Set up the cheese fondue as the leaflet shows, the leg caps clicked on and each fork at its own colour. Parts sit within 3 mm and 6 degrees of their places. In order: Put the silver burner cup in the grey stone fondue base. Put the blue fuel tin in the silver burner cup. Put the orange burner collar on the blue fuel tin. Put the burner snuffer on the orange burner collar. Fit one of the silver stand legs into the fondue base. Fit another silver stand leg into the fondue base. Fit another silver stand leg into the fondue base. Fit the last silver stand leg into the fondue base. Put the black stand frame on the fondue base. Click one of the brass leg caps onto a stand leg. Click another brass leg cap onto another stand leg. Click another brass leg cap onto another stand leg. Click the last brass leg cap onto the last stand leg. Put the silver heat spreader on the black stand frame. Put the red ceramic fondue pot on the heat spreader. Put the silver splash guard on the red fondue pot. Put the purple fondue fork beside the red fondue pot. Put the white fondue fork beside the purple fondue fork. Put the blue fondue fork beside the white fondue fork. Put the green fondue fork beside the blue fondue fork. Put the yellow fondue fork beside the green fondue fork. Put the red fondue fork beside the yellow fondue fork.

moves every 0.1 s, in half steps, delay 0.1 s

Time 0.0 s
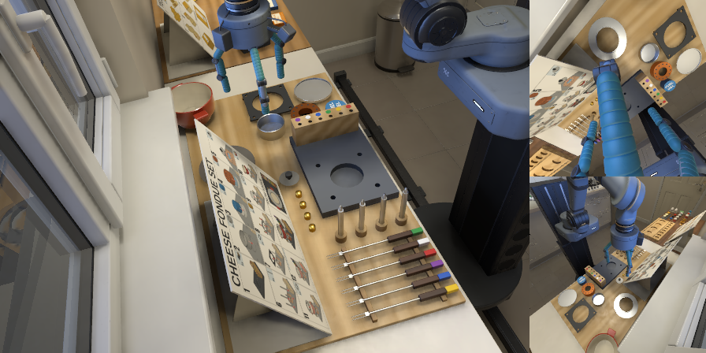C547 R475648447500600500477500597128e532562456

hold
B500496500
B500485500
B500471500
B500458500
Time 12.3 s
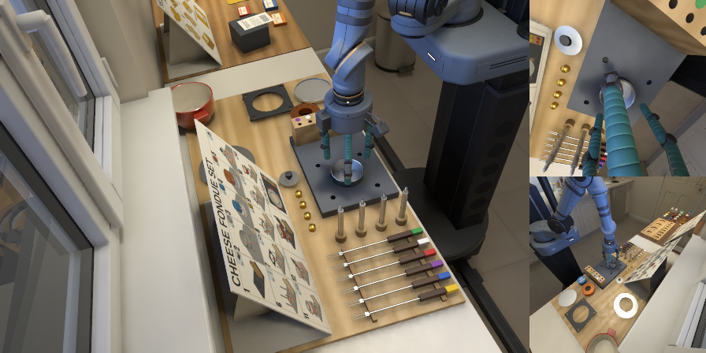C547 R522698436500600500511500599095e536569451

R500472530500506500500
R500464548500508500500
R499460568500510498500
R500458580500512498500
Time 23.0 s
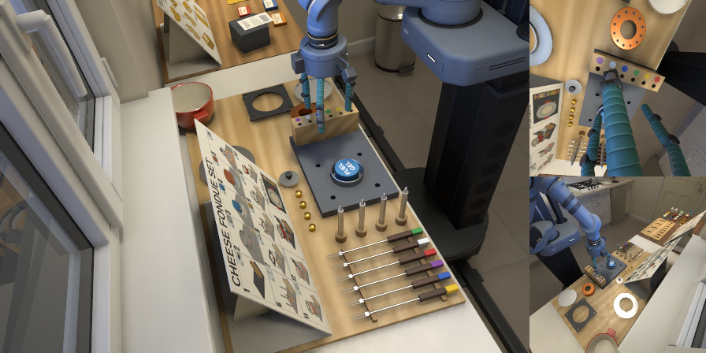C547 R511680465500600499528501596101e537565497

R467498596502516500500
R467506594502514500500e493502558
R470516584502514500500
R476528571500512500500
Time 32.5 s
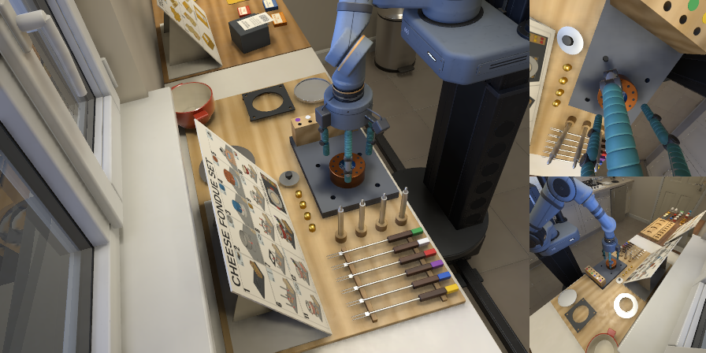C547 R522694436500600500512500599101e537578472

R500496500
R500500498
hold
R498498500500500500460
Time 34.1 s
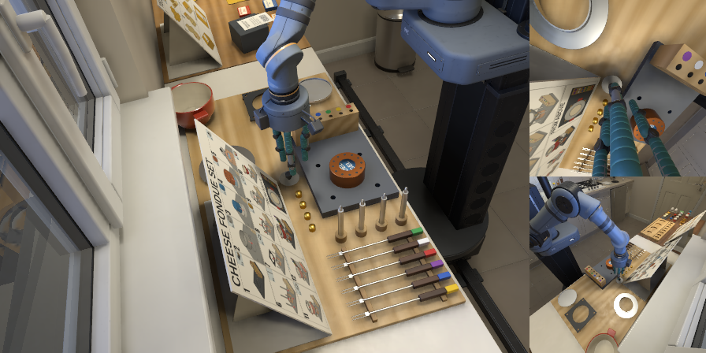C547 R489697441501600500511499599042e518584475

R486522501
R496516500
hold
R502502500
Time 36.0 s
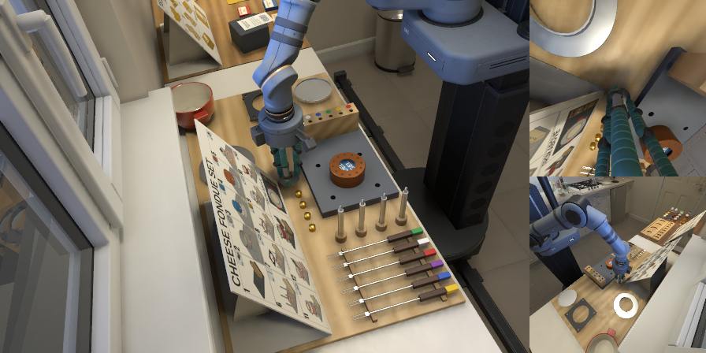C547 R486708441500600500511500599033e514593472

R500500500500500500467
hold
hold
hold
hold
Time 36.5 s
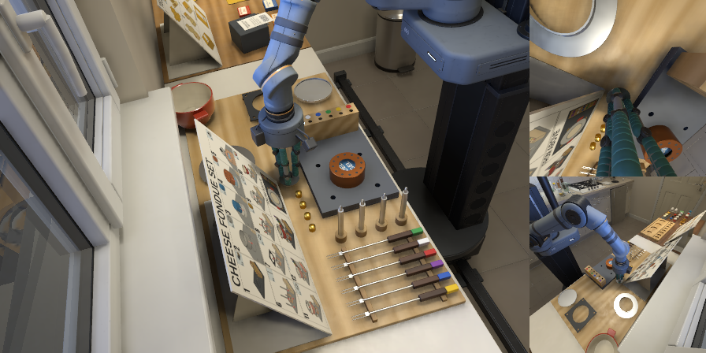C547 R486708441500600500511500599023e514593472

hold
hold
hold
hold
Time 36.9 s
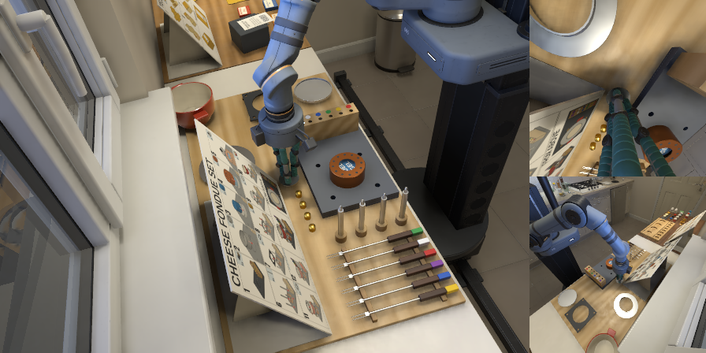C547 R486708441500600500511500599016e514593472

hold
R500490500
R500478500
R500458500
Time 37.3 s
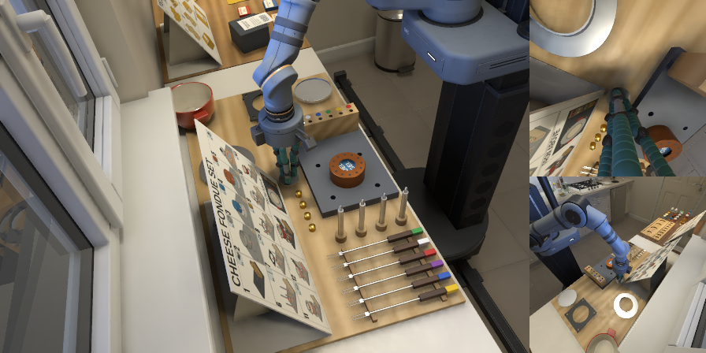C547 R486707441500600500511500599016e514593472

R502442500
R512432497
R526434497
R548444494
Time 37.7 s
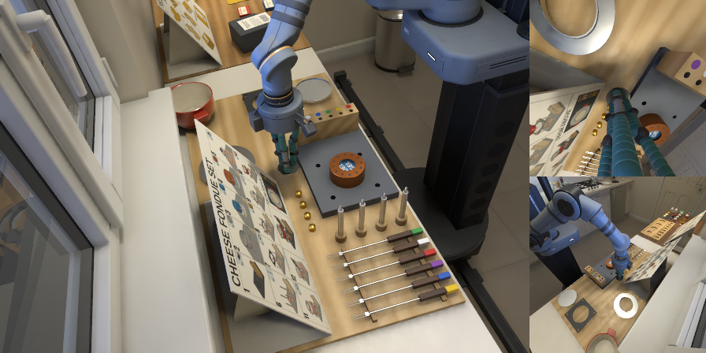C547 R486696441500600500511500599016e517585475

R568460491e547468512
R585474488e552470505
R597484487e554472499
R595494485
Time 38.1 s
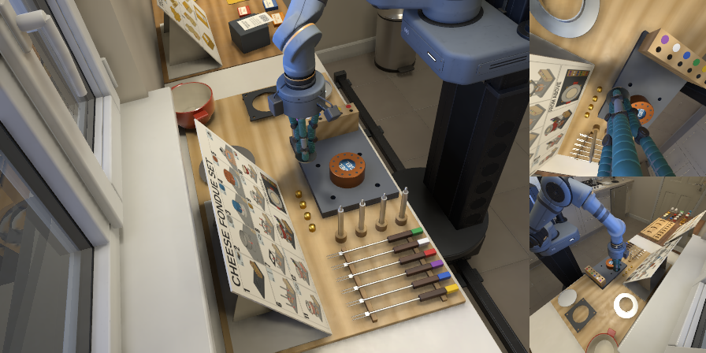C547 R500686439499600500511500599016e527576477

R583504488500502498500
R564514493
R544522496
R522522497
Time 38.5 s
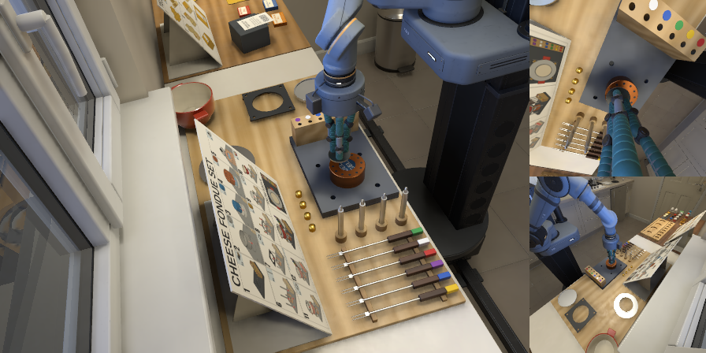C547 R519687436499600500512500599016e537573476

R508520498
R502512500
hold
hold
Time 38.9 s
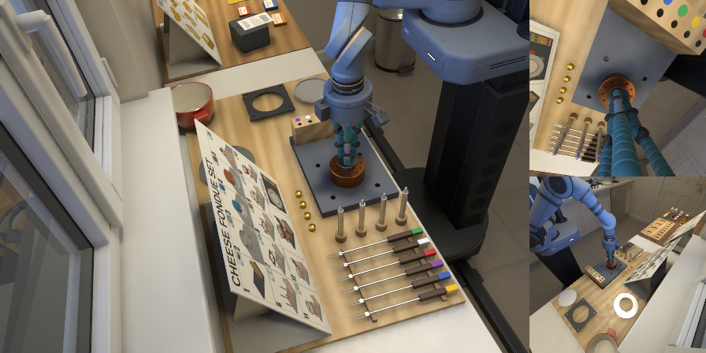C547 R522691436500600500512500599016e537575474

hold
hold
R500504500
R500508500
R500512500
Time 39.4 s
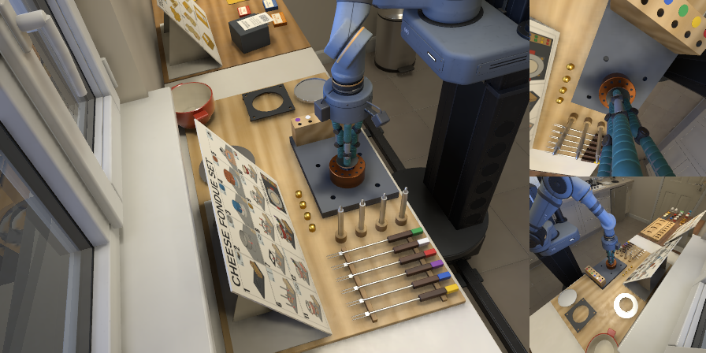C547 R522691436500600500512500599016e537575474

R500514500
R500510500
R500506500
hold
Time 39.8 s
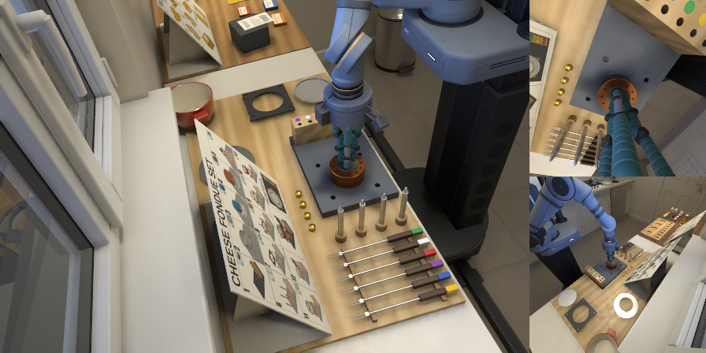C547 R522694436500600500512500599016e537577473

hold
hold
R500500500500500500517
hold
hold
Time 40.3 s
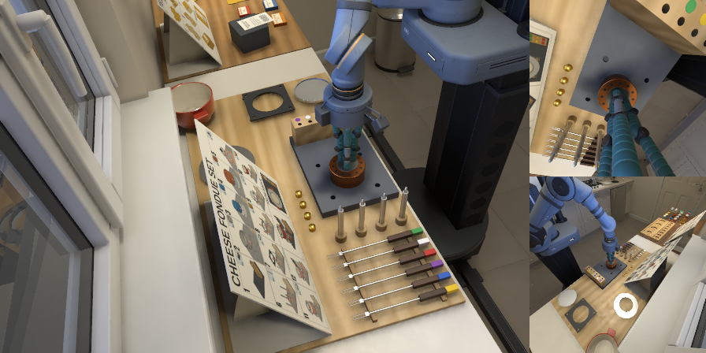C547 R522694436500600500512500599017e537577472

hold
hold
hold
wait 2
R500490500
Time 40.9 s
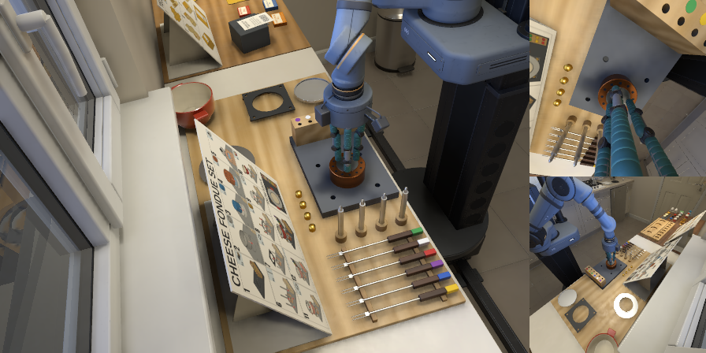C547 R522694436500600500512500599033e537577472

R500478500
R500462498
R501450490
R503444474
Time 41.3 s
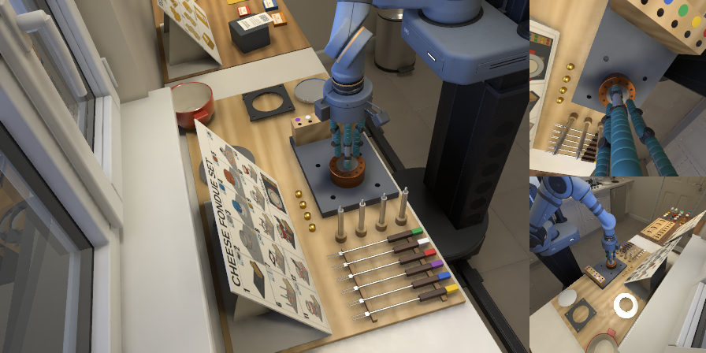C547 R522689436500600500512500599033e538574474

R504446456
R505456436
R506468418
R507478406502498500500
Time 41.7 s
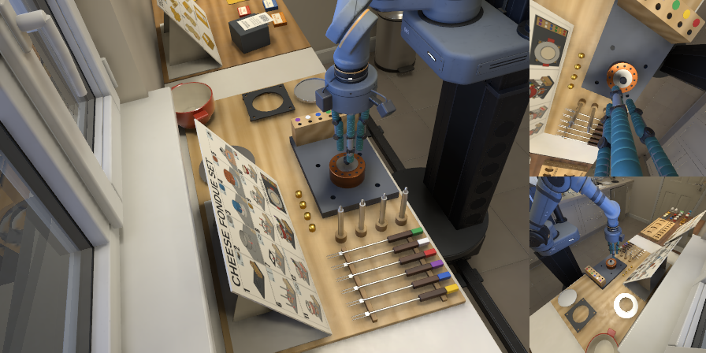C547 R522678427500600499512501599033e539571472

R509482401
R509492407
R508502419
R505512440
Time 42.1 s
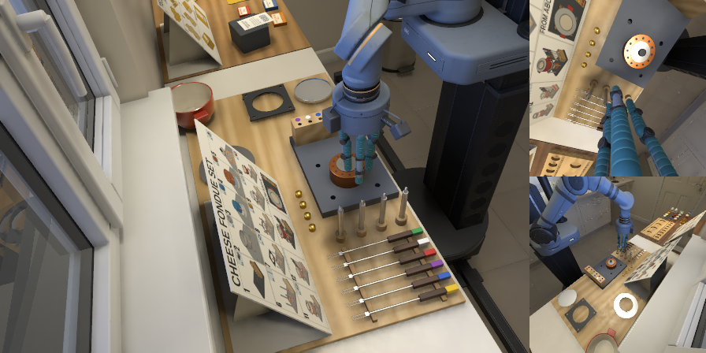C547 R524674406501600501511499599033e540576456

R502518458
R499520478
R500518492
R500512498
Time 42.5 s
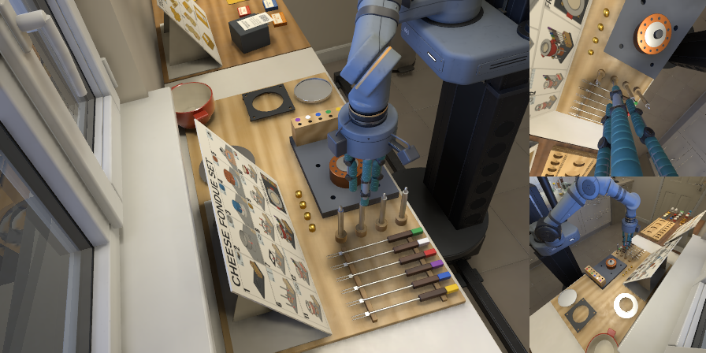C547 R525677396501600501511499599033e540581447

hold
hold
hold
hold
R498510502500500500496
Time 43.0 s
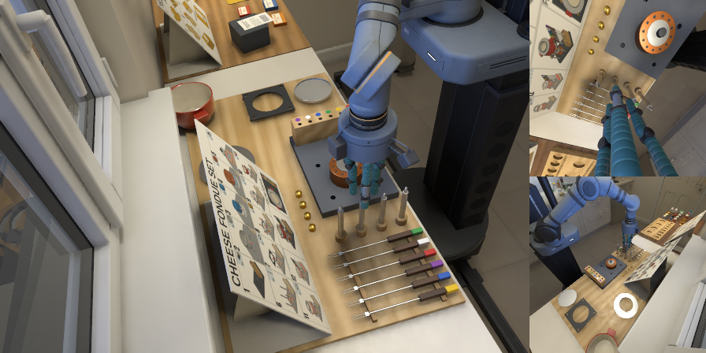C547 R525679396500600500511500599033e540582447

R498522502
R498536502
R498546500
R500542500
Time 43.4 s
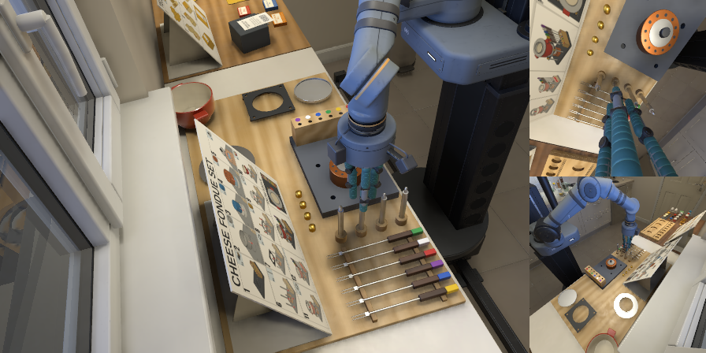C547 R525682396500600500511500599029e540584446

R500528500
R500514500
hold
hold
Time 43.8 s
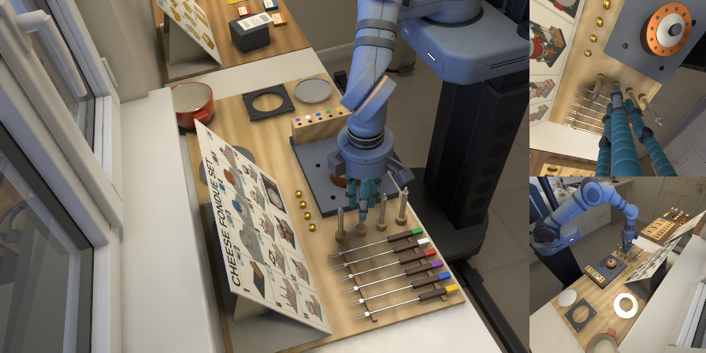C547 R524690396500600501511499599029e539588445

hold
R500500500498500500471
hold
R500498502500500500500
hold
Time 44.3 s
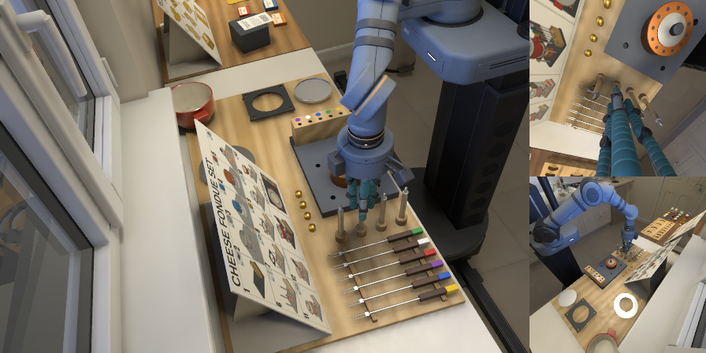C547 R524690396500600499511501599022e539587445

hold
hold
hold
hold
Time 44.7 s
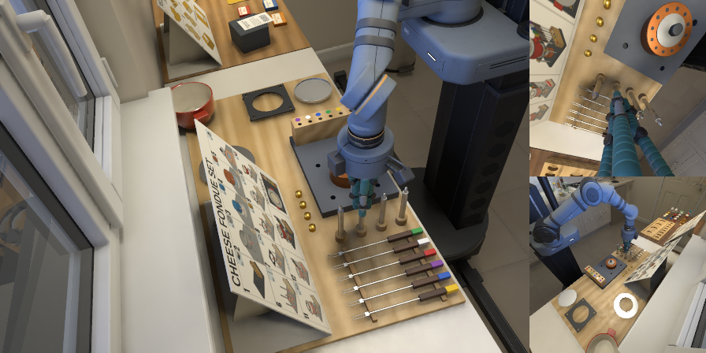C547 R524690396500600500511500599011e539587445

hold
hold
R500494500
R500486500
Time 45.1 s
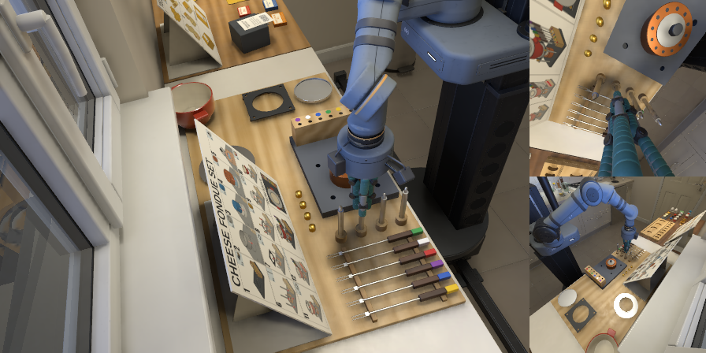C547 R524690396500600500511500599010e539587445

R500470500e503490512
R500458500
R498450506
R493446514
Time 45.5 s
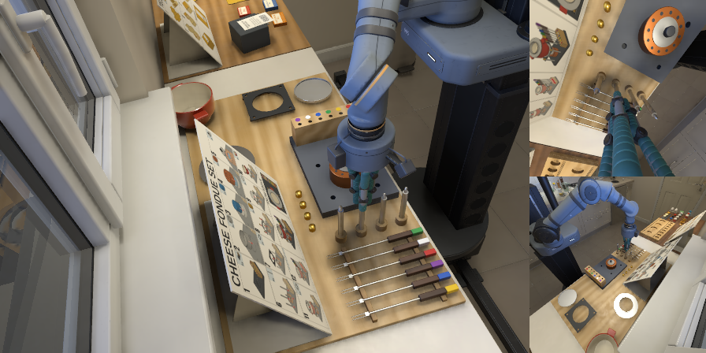C547 R524684396500600499511500599010e540585447

R486450535
R479454555
R470462576
R465468590
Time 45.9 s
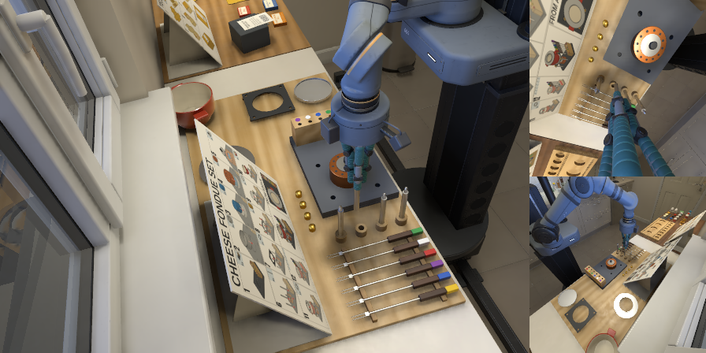C547 R522673403500600499511501599010e539577456

R463478596
R461488598
R461500596
R463510594
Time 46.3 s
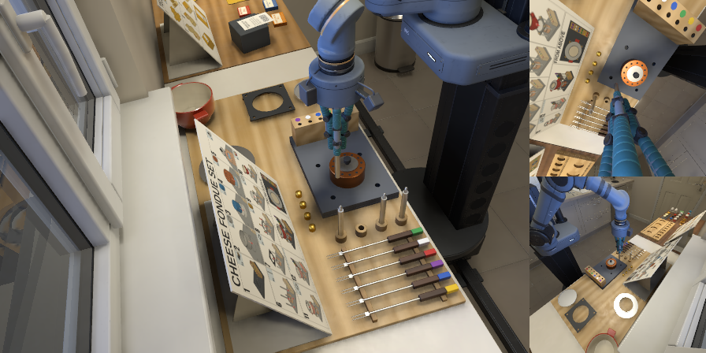C547 R513668424500600499511501599010e536569473

R466522586
R472534572
R480544549
R490548531
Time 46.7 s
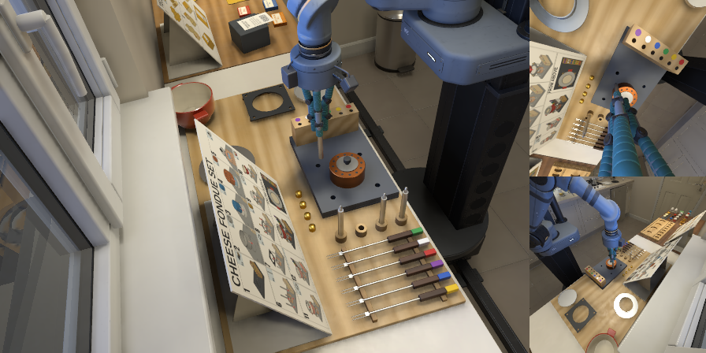C547 R506673443500600499511501599010e533567484

R495538512
R498526504
R500514500
hold
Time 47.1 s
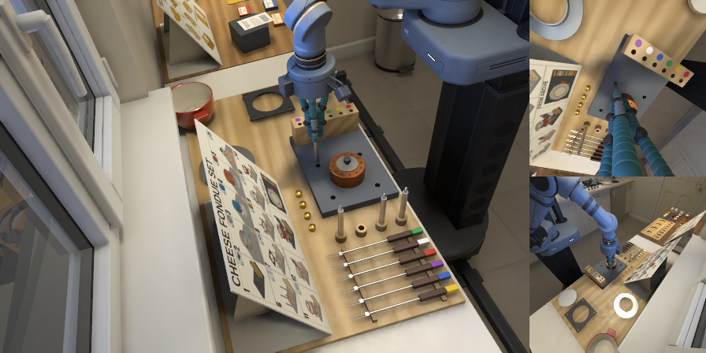C547 R504681447500600500511500599010e530570484

hold
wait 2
R502500500
R502504498
R502508498
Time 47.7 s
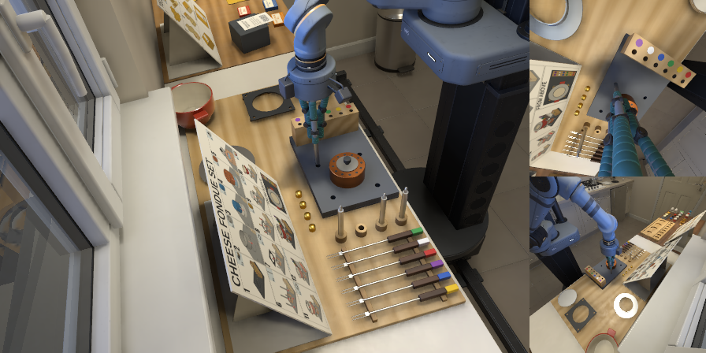C547 R505682447500600500511500599010e530571484

R500510498
R500510500
R500508500
R500508500
